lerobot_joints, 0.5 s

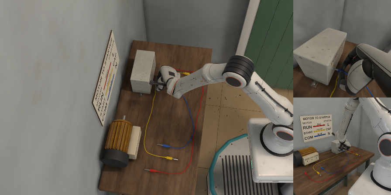R joints 26 41 107 95 -33 -6, 624 -374 48, 40 -6 -91, -15 -99 0, 0, tips 23 52 155, 26 79 157, 9 64 90, -14 61 80, -31 60 73. Torso joints 575. Base. Camera 550 621 1848, 6 -45 -89, -100 -2 -6
{"j1.pos": 25.9, "j2.pos": 41.1, "j3.pos": 106.9, "j4.pos": 95.0, "j5.pos": -33.2, "j6.pos": -5.7, "grip.pos": 0, "thumb_x.pos": 23.3, "thumb_y.pos": 52.1, "thumb_z.pos": 154.6, "index_x.pos": 25.8, "index_y.pos": 79.4, "index_z.pos": 157.1, "middle_x.pos": 9.3, "middle_y.pos": 63.9, "middle_z.pos": 89.6, "ring_x.pos": -14.2, "ring_y.pos": 60.8, "ring_z.pos": 80.0, "little_x.pos": -31.4, "little_y.pos": 59.6, "little_z.pos": 72.8, "t1.pos": 574.9, "forward.pos": 0.0, "left.pos": 0.0, "turn_left.pos": 0.0}

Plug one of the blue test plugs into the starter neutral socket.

{"j1.pos": 25.4, "j2.pos": 42.2, "j3.pos": 104.7, "j4.pos": 97.4, "j5.pos": -33.4, "j6.pos": -8.0, "grip.pos": 0, "thumb_x.pos": 27.6, "thumb_y.pos": 72.4, "thumb_z.pos": 143.6, "index_x.pos": 30.1, "index_y.pos": 59.5, "index_z.pos": 144.2, "middle_x.pos": 9.3, "middle_y.pos": 63.9, "middle_z.pos": 88.6, "ring_x.pos": -14.3, "ring_y.pos": 60.9, "ring_z.pos": 79.5, "little_x.pos": -30.4, "little_y.pos": 59.6, "little_z.pos": 71.8, "t1.pos": 574.8, "forward.pos": 0.1, "left.pos": 0.0, "turn_left.pos": 0.0}
